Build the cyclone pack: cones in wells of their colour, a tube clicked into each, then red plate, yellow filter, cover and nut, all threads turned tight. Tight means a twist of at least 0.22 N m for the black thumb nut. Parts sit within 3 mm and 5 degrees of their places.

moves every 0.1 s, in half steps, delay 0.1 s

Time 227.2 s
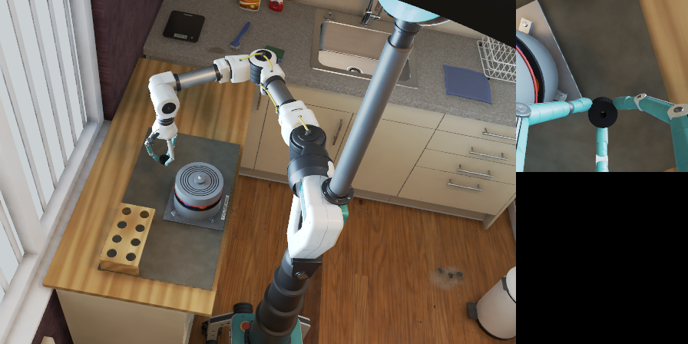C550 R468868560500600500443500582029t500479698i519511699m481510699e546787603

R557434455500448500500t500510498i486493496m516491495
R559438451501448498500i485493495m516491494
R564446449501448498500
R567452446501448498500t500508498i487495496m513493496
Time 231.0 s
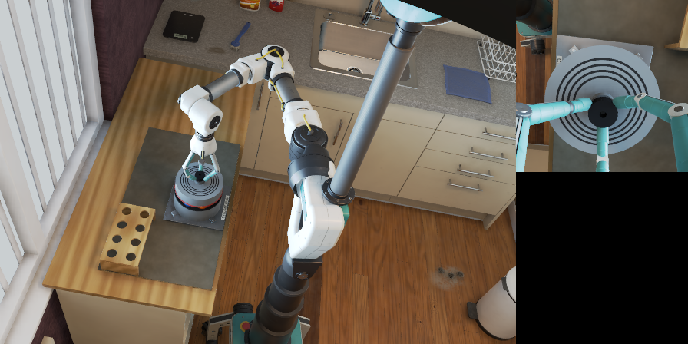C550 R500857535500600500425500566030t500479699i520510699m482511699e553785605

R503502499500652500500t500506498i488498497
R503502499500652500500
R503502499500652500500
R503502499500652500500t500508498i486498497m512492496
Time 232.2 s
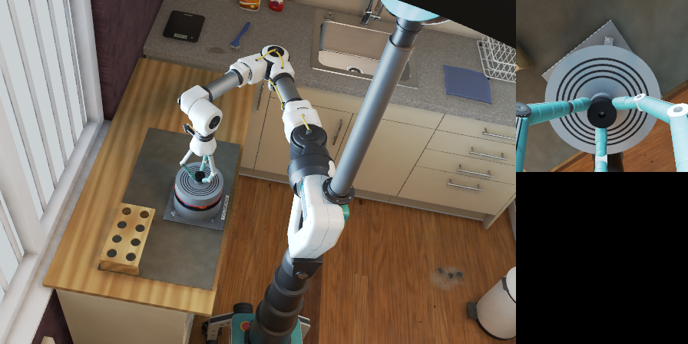C550 R499857535499600500600501508029t500479699i518510698m482509699e553785605

R505500498500652500500
R505500498500652500500
R505500498498652499500
R505500498498652499500
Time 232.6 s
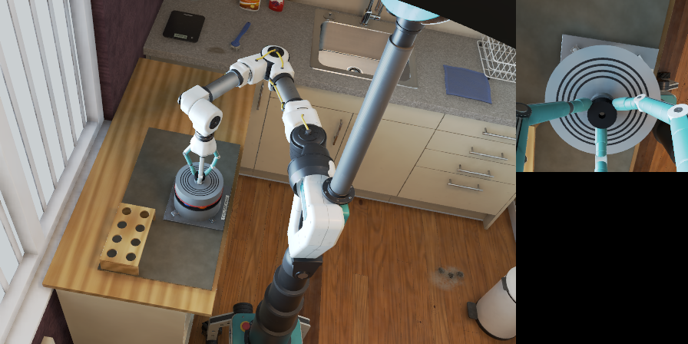C550 R499857535499600500577501436029t500479699i518511698m481510699e553785605

R505500498498652499500
R503500497501652498500t500508498i489496497m513494496
R503500497501652498500t500502499i496498499m504498499
R503500497501646498500t500499500i501500500m500499500
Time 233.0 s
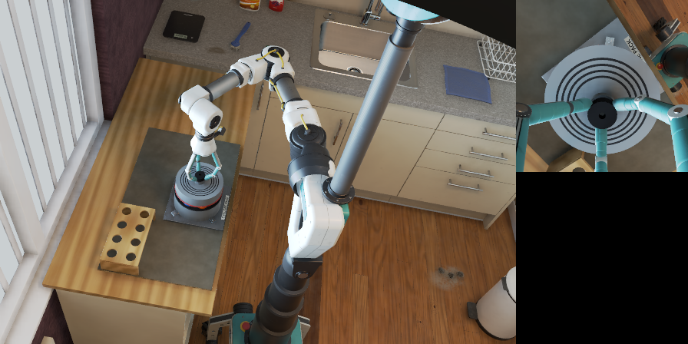C550 R499857535500600500510500400029t500479698i518511698m481510699e553786605

R503500497500610500500t500498500i501501500m499500500
R503500497500568500500t500498500i501501500m498500500
Rt500497500i501502500m498500500
Rt500497500i502502500m498500500
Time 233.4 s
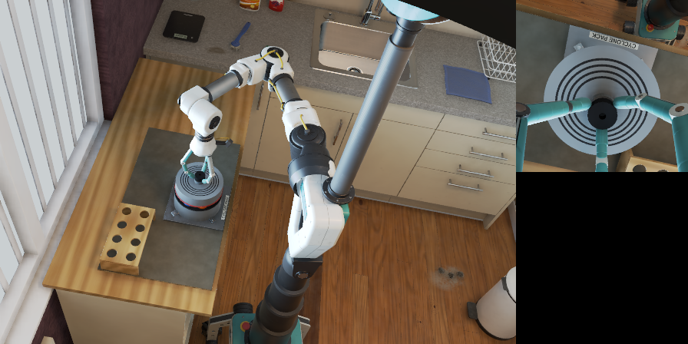C550 R500857535500600500456500410034t500477698i521511699m479512699e553786605

Rm498500500
Ri501501500
R503498497500498500500t500499500i501501500m499501500
R501496496500484500500t500498501m499502500
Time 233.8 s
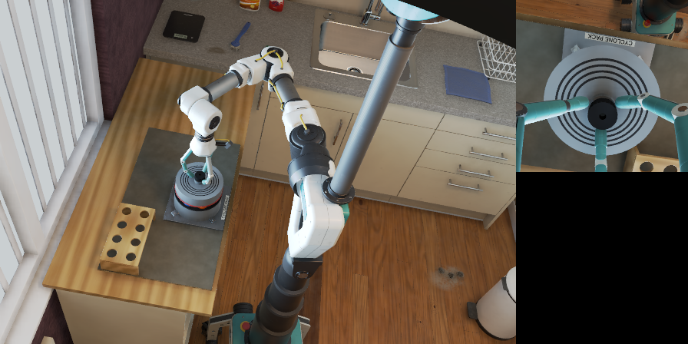C550 R500857535500600500453500412039t500474699i522513699m476512699e553786605

R500496496500464500500i502500501
R497496497500426500500
R499498497500390500500
R501498498500364500500
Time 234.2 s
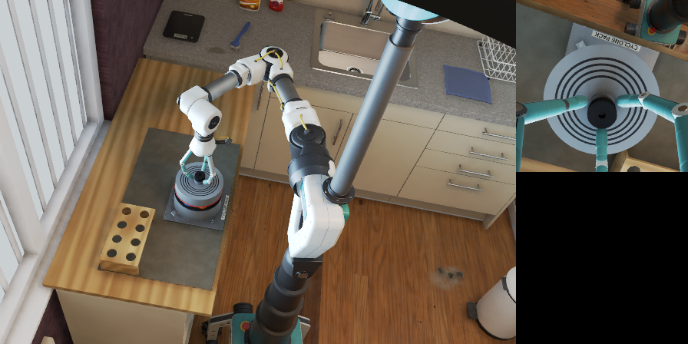C550 R499857535500600500481500402043t500472699i524514700m476514699e552786605

R503498497500350500500
R503498497500344500500
R503498497500342500500
R501498496499342502500
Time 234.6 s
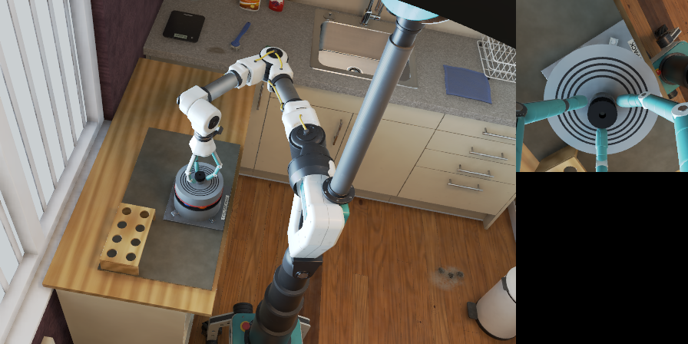C550 R499857535501600500556500417043t500472699i524514700m476514699e552786605

R501496496499342502500
R503496497499342502500
R503498497502340501500
R503498499502340501500e506492502
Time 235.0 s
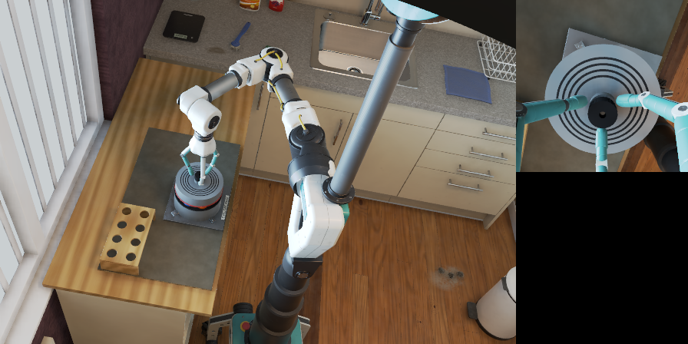C550 R499857535500600500599500484043t500472699i524514700m476514699e553787605

R501498498502340501500
R501496498500342500500
R503498497500342500500
R503498497500342500500
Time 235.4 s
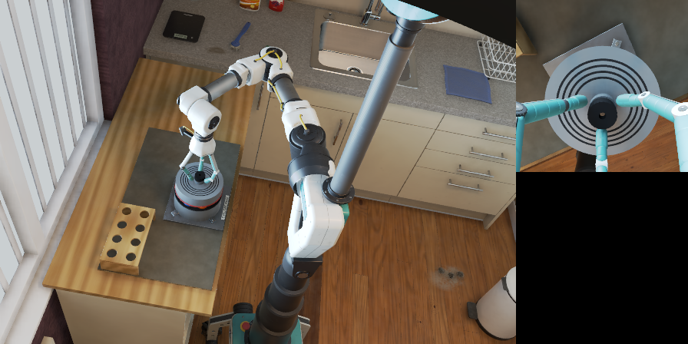C550 R499857535500600500579500561043t500472699i524514700m476514699e552786605

R503498497500342500500
R501498496500342500500
R503498497500340500500
R501498498500340500500
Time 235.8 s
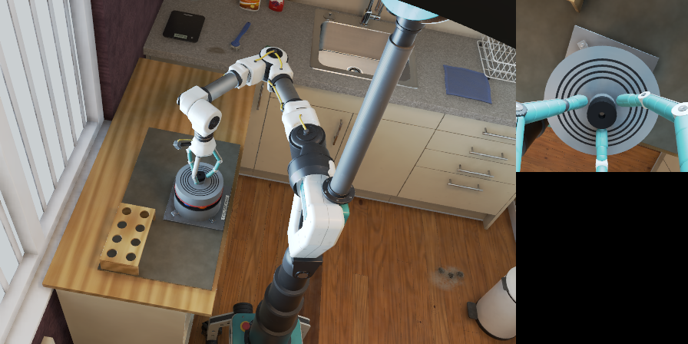C550 R499857535500600500509500600043t500472699i524514700m476514699e552786605

R503496499500340500500
R503498499500342500500
R503498497500342500500
R501498496500342500500e509492505
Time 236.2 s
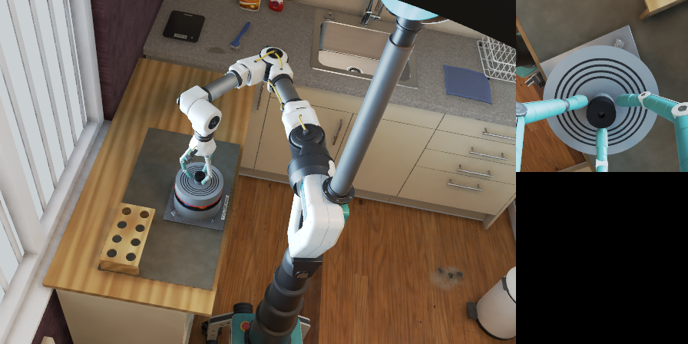C550 R499857535500600500433500574043t500472699i524514700m476514699e553787605

R501496496500342500500
R501496496500340500500
R503498497500340500500t500503500i497499500m502499500
R503498499500340500500t500505500i495498500m504498500
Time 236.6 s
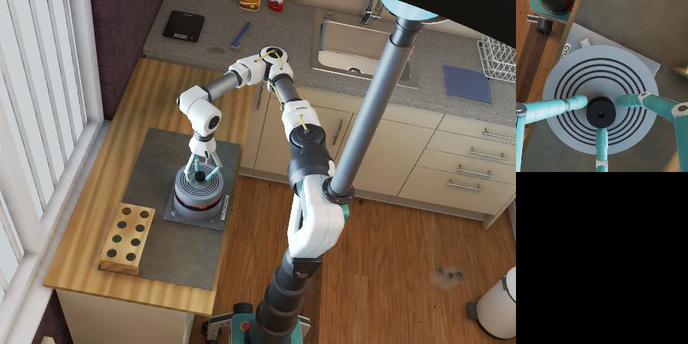C550 R499857535500600500400500502042t500473699i524513700m476513699e553786605

R503498499500356500500t500505500i495498500
R501498498502430501500t500501500i499499500m501500500
R503498497502518501500t500506498i492495497m508496498
R501498496500592500500t500512496i485490494m514492495
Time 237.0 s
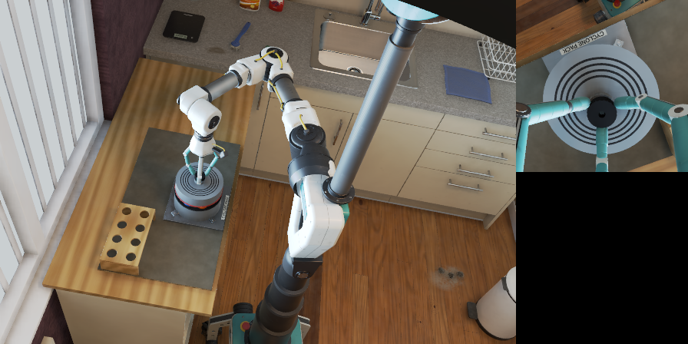C550 R499857535500600500411500454033t500477699i520512700m480511699e552786605

R501498496500630500500t500509498i489494497m509495498
R501496498500644500500t500509498i487494496m509494497
R501496498500648500500t500511497i484493495m511492496
R501496498500650500500
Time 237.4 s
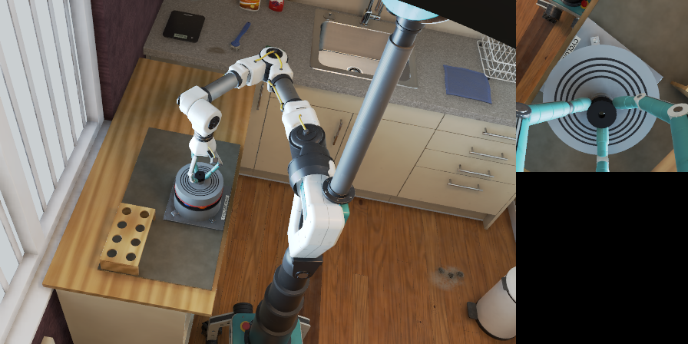C550 R499857535500600500402500520030t500478699i519510699m482511698e552787605

R501496496500652500500t500510497i486494495m510493496e509490505
R503496497499652502500t500509498i487494496m510494497
R503496497499652502500i488495497m509494497
R503496497500652500500t500508498
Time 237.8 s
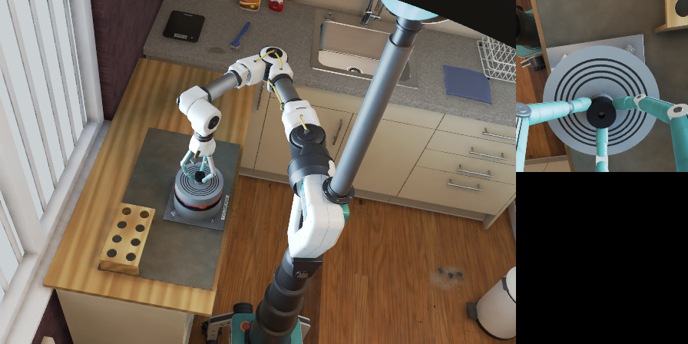C550 R499857535500600500445500583030t500479699i518511699m482510699e553786605

R501496496500652500500i489495497
R501496498500652500500t500507498i490495497m508495497
R501496496500652500500t500506498i490496497m507495498
R501496496500652500500i491496498
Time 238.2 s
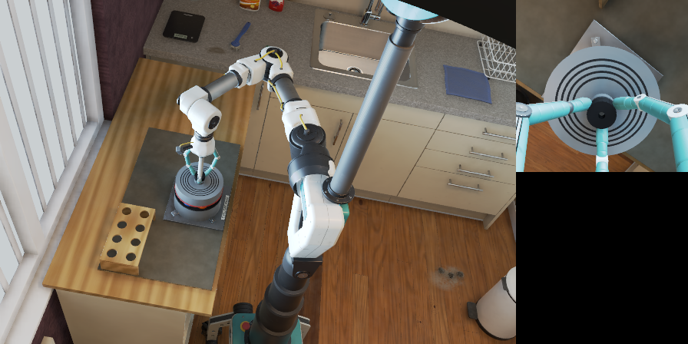C550 R499857535500600500520500598030t500479699i518511699m481511699e553786605

R501496496500652500500t500505499
R503496497500652500500i491495497
R503496497500652500500
R503496497500652500500
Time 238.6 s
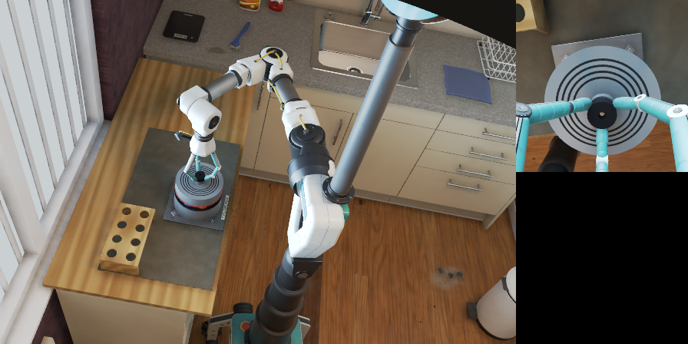C550 R499857535500600500583500555030t500479699i519512700m481511699e553786605

R501498496500652500500t500504499i492497498m506495498
R501498496500652500500t500503499i493497498m505496498
R501496496500652500500i493498498e507494503
R501496496500652500500i493497498
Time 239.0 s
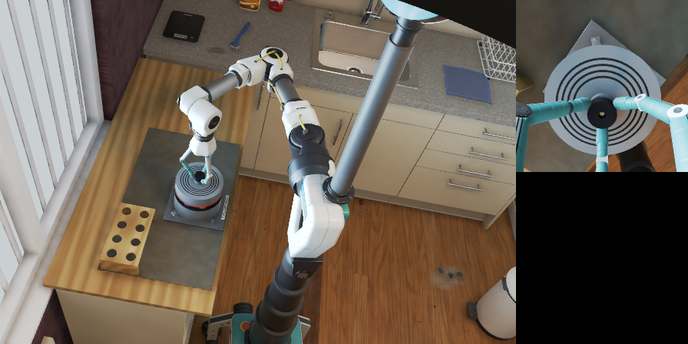C550 R499857535500600500598500480031t500479699i519512700m482511699e553787605

R501496496500652500500
R501496496500652500500t500505499i490496497m506494498
R501496498500652500500t500506498i488495496m508493497
R501496498500652500500t500508498i486494496m510492497
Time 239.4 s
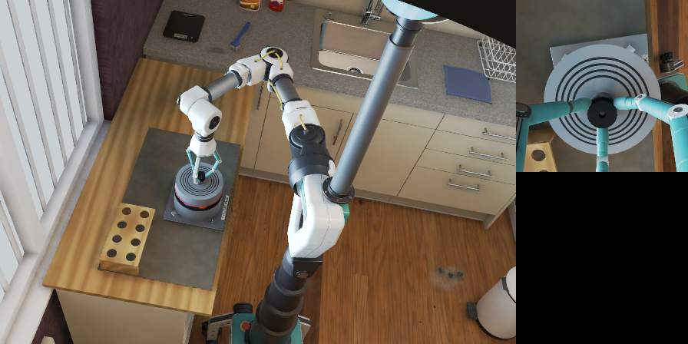C550 R499857535500600500555500417030t500479699i519512700m482511699e553786605

R501496498500654500500t500506498i489495496m508494497
R501496498500654500500t500502500i496498499m502498499
R501496498500646500500t500499500i501500500m499500500
R501496498500608500500t500498500i501501500m498501500
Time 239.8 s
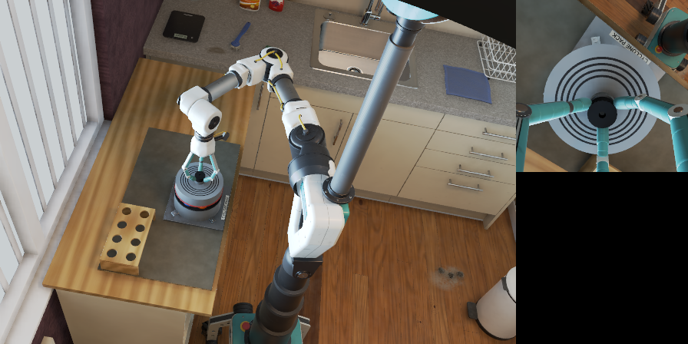C550 R499857535500600500480500402032t500478699i521511700m482512699e553787605

R501496496500566500500t500498500i501502500m498501500
R503498497t500497500i502502500m497501500
Rt500497500i503502500m497501500
Rt500497500m497501500
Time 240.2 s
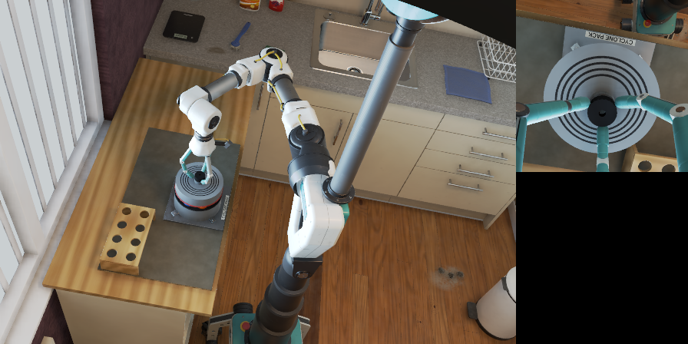C550 R499857535500600500453500412038t500475699i523514700m479513699e552787605

hold
R503498497500492500500t500498501m498501501
R503498497500454500500e507490503
R503498497500410500500t500499500
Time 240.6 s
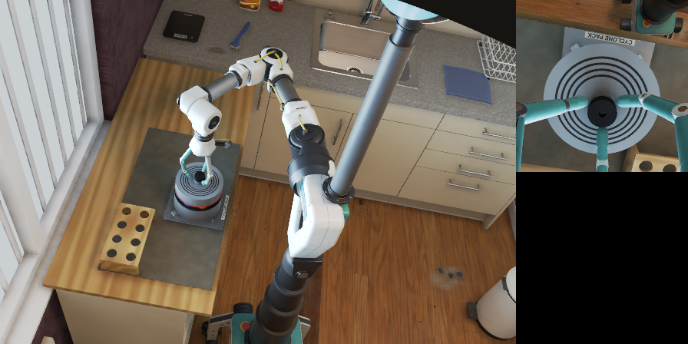C550 R499857535500600500457500410043t500472700i524514700m476514700e553787605

R501498496500372500500
R501498496500352500500
R503498499500346500500
R503498499502342501500
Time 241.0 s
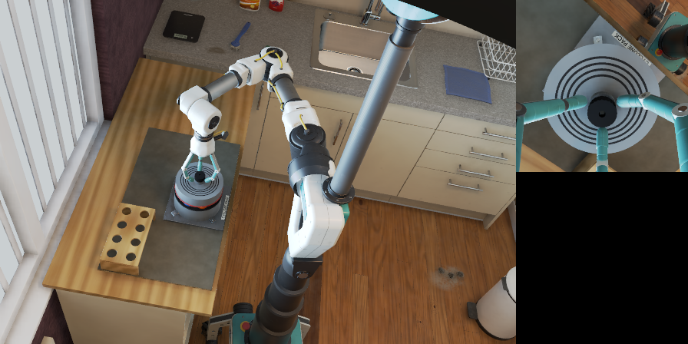C550 R499857535500600500525500403043t500472699i524514700m476514700e552786605

R503498499502342501500
R503496497502342501500
R501496496500342500500
R501496496500342500500
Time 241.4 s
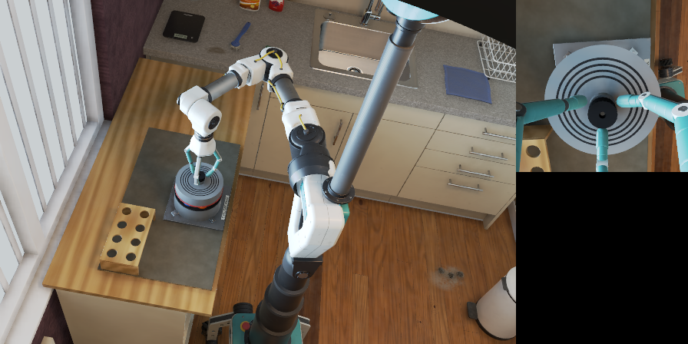C550 R499857535500600500587500451043t500472699i524514700m476514700e552787605

R503498497500340500500
R503498497500340500500
R503498497500340500500e509494503
R501498498500342500500
